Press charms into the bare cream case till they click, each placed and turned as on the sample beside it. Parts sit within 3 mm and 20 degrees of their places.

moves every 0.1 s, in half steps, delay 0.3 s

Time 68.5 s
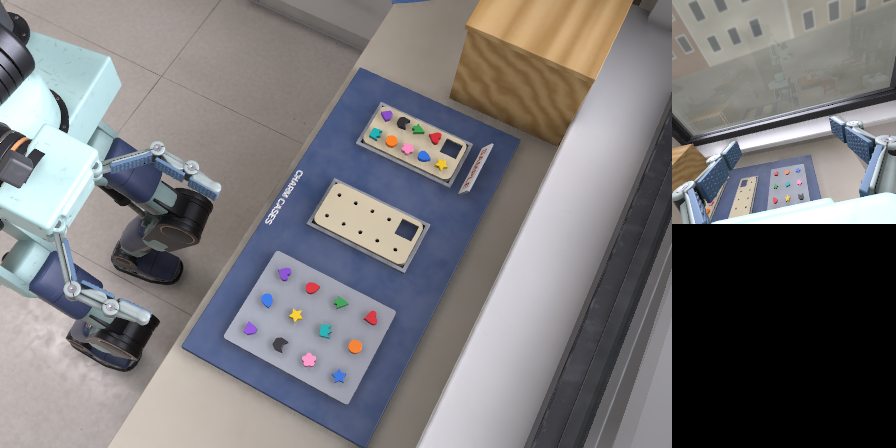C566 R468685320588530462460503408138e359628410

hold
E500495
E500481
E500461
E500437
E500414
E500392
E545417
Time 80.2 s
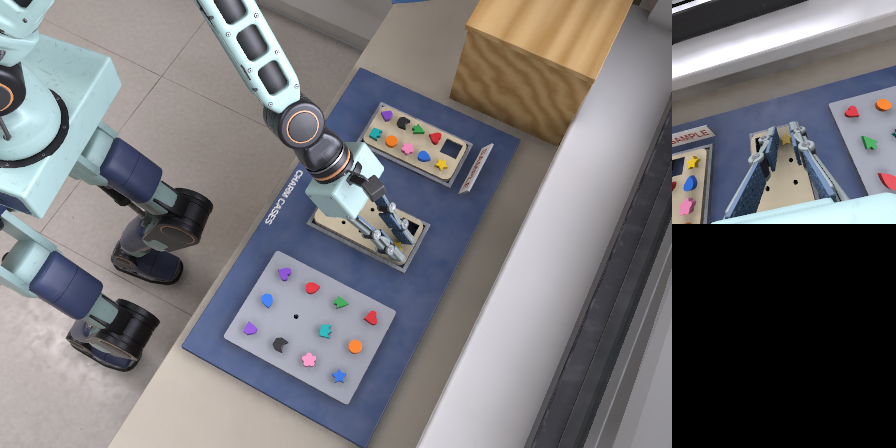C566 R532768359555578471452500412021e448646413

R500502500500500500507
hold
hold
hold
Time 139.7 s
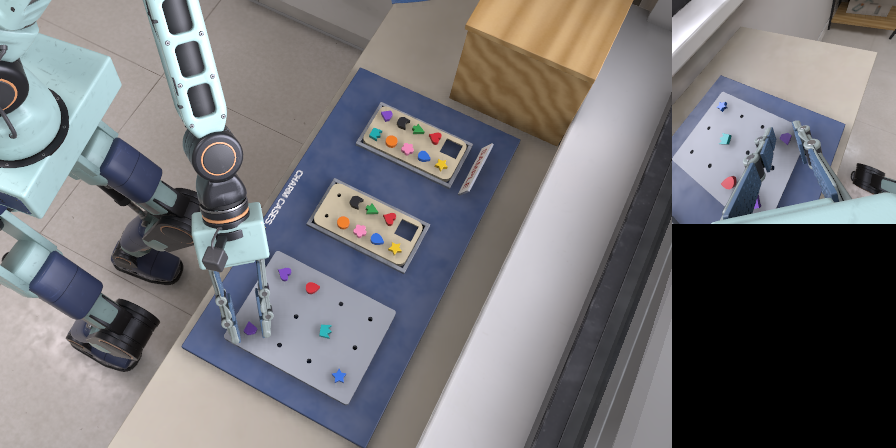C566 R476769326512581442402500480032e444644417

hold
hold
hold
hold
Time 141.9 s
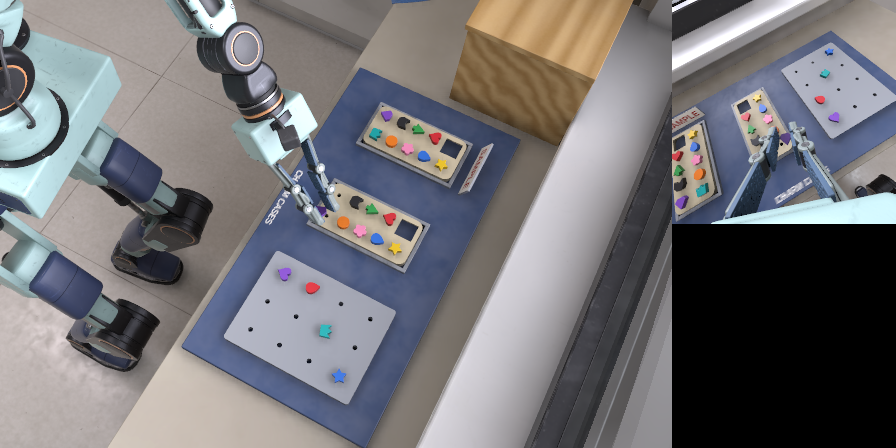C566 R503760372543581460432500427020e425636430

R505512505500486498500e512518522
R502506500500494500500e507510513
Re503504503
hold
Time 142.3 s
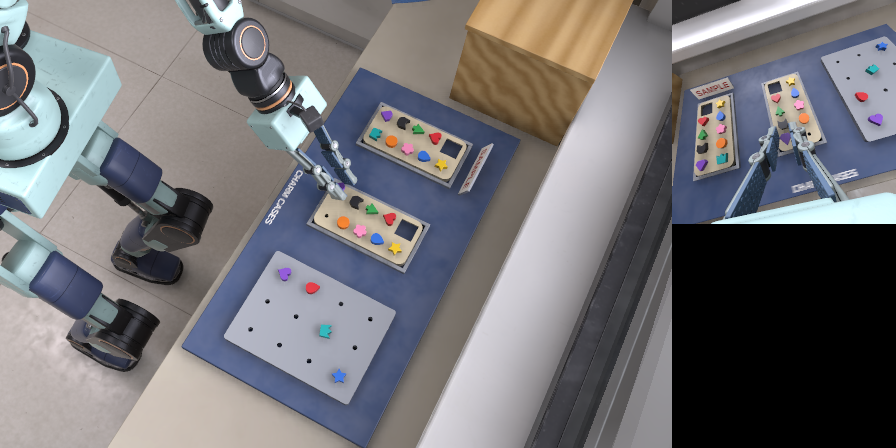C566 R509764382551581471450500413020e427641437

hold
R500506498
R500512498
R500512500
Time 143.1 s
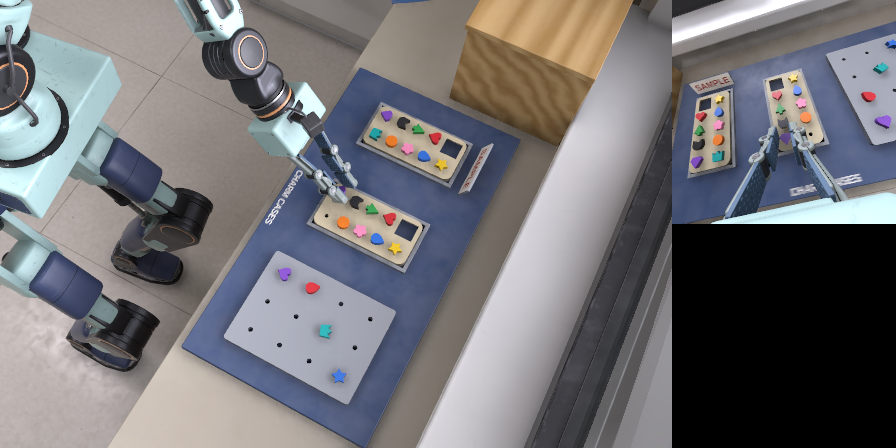C566 R509767382551581472452500412020e430644441

R500508500
hold
hold
R500508500
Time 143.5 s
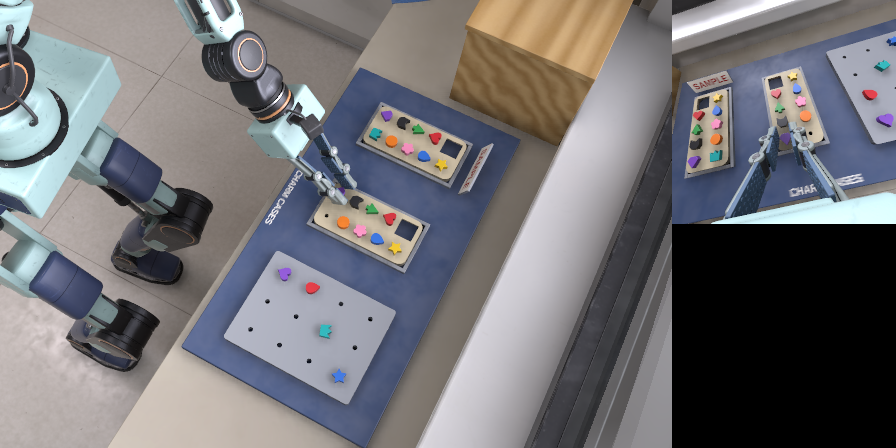C566 R509769382551581472452500412020e431646442

R502516500
R502522500
R504526499
R504526499
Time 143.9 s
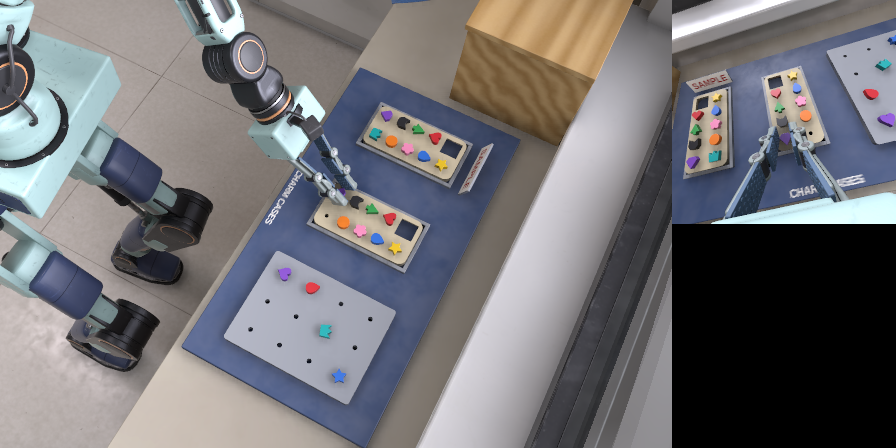C566 R509769382552581472452500412020e431647443

R504522499
R500512500500500500500
R498502500500500498500
R499496502498500499500
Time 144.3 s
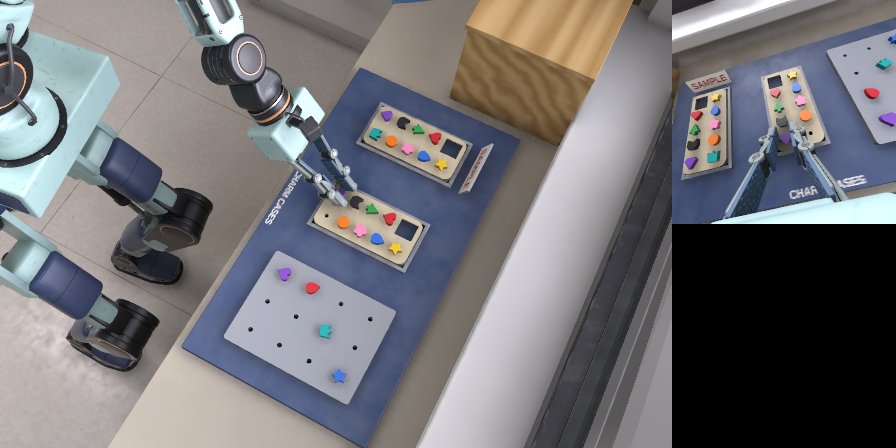C566 R509770382552580472452500412020e432649445

R498492500
R498492500
hold
hold
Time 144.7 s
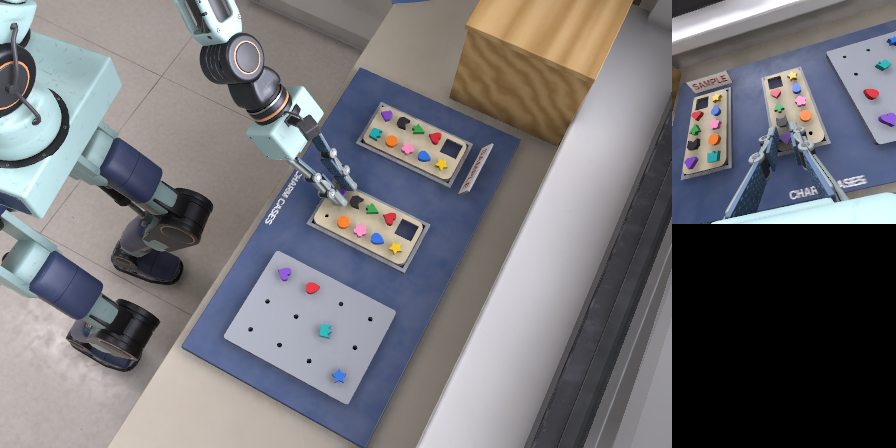C566 R509769382553579471452500412020e431650448

R498502500
R500506500
hold
R499502502500500500510
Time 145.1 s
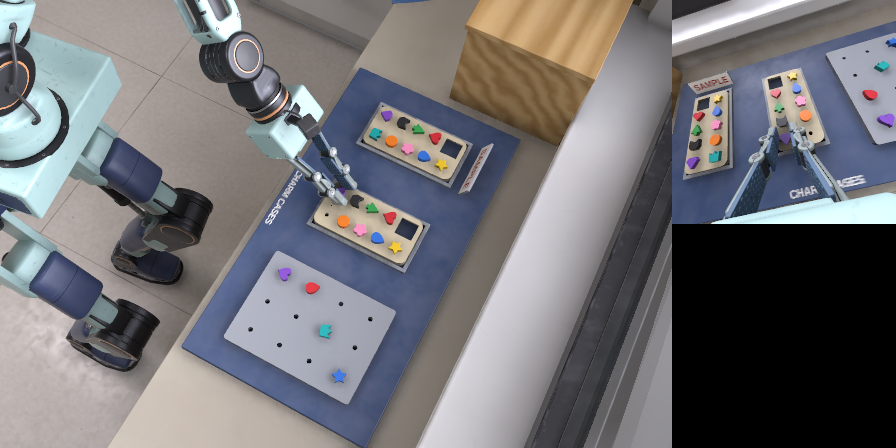C566 R509769382553579471452500412020e430649447

R498500500500500500508
R500500500
hold
hold
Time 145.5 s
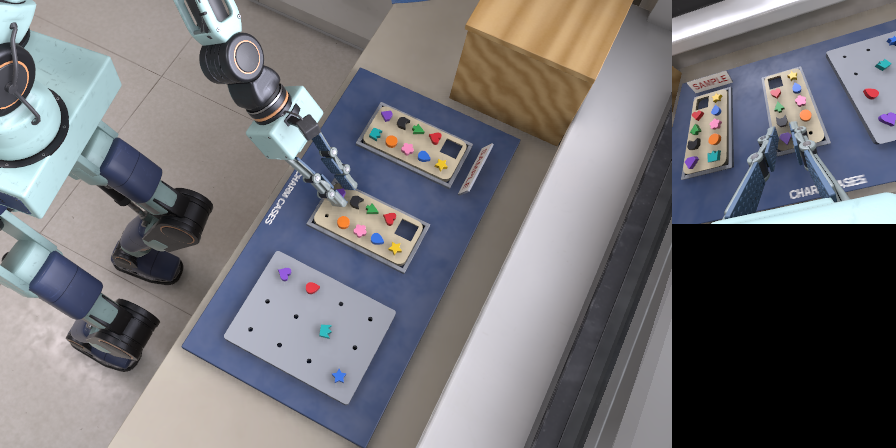C566 R509770383553579471452500412028e431650448

hold
R500490500
R499476496500500500504
R495468481500496500500
R490466459500494500500
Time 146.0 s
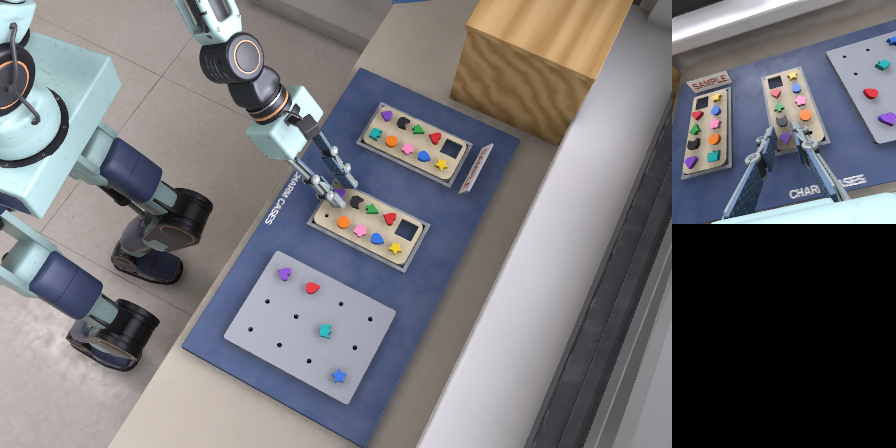C566 R509770382553580471452500412028e431650448

R484470428500490500500
R478476404500486500500
R478484394500484502500
R477488390500482502500
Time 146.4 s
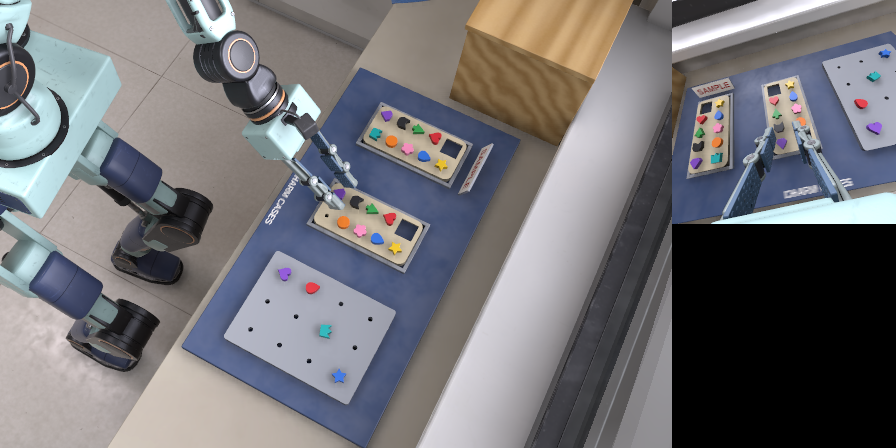C566 R508763378554579472454500411032e428643441

R479494390500484500500
R479500392498484500500
R483504397499484502500e557526424
R485508407500484502500e554530427
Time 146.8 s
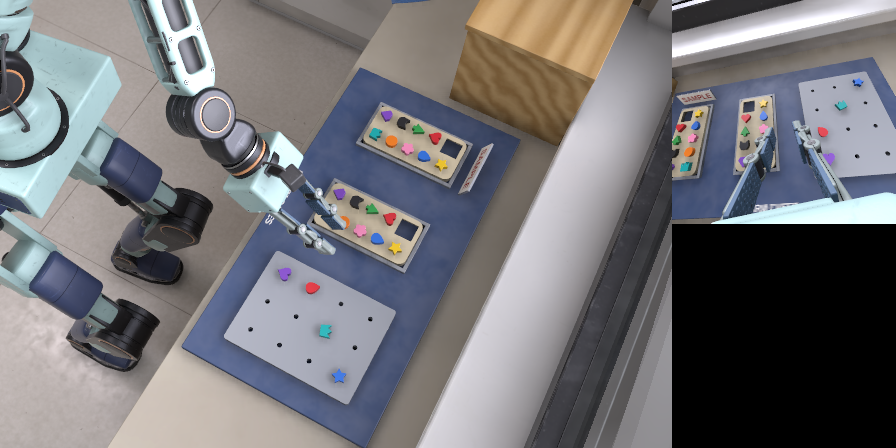C566 R503759356556580479465500406032e436640426

R491510424500484502500e547532433
R497512445498484500500
R501512469498490500500
R503508487500496500500
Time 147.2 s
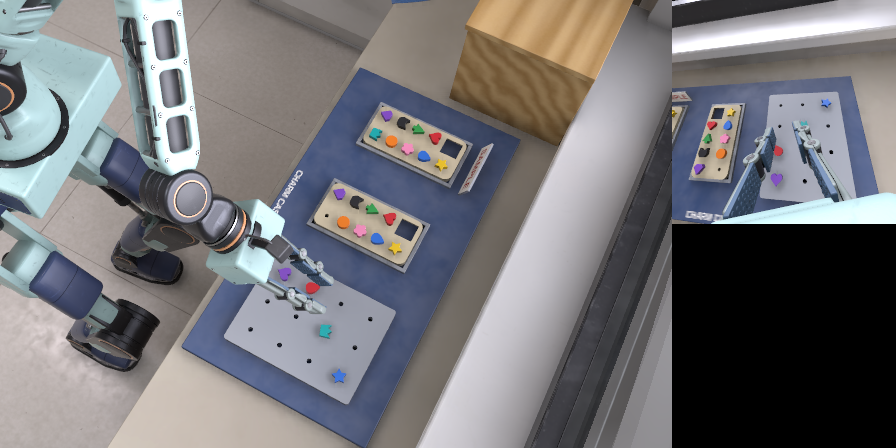C566 R499760334558581487477500403032e448645409

R503504495500498500500
hold
hold
hold
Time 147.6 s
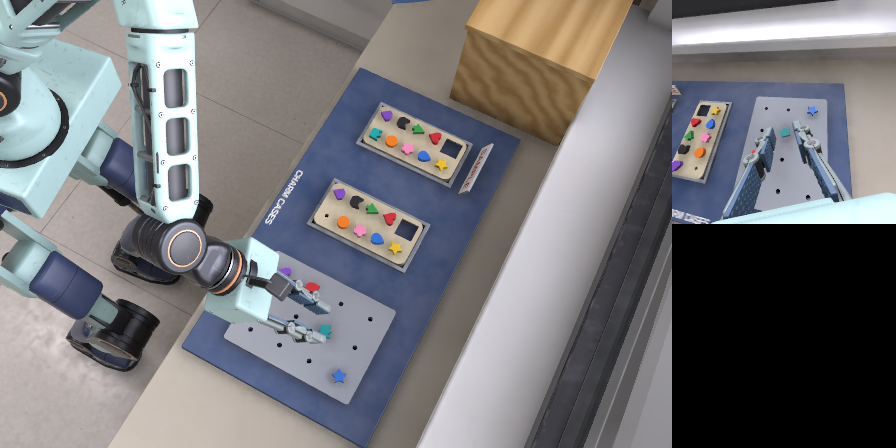C566 R499762326558581492485500401032e453650400

R509514502
R519528502
R521530501
R516524500
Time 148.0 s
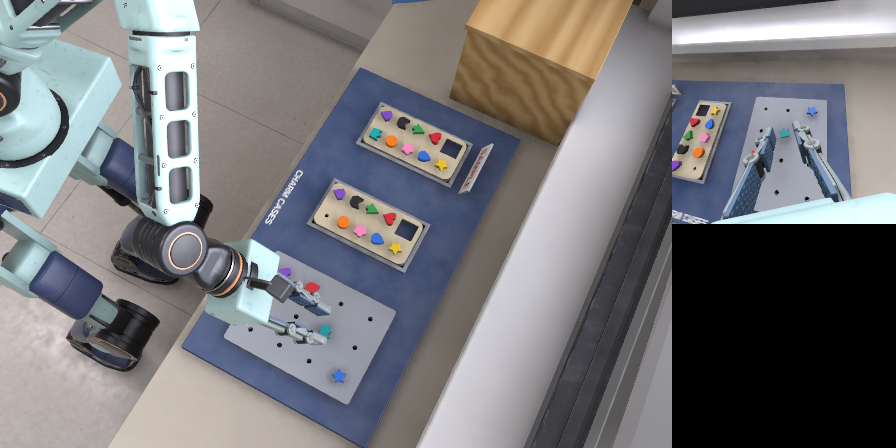C566 R500763326558581492486500401032e454650400

R512516499
R508512498500502500500
R504506499
R502502500
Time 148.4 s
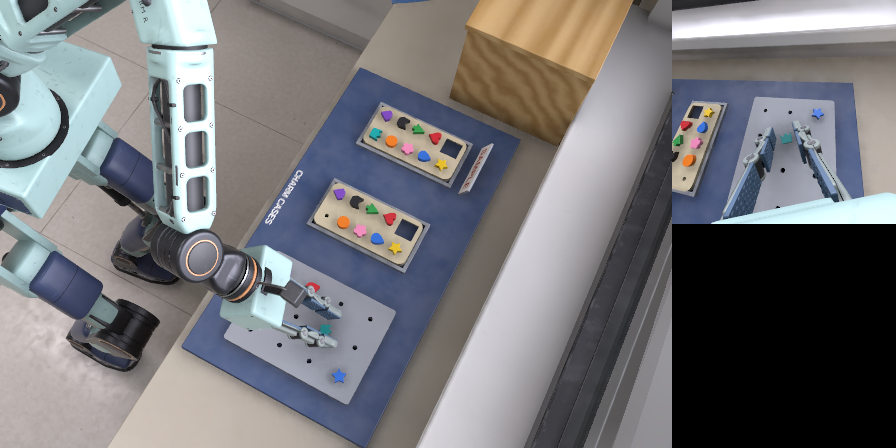C566 R504769326558581492486500401032e458654399

hold
R500500500500500500468
hold
hold
hold
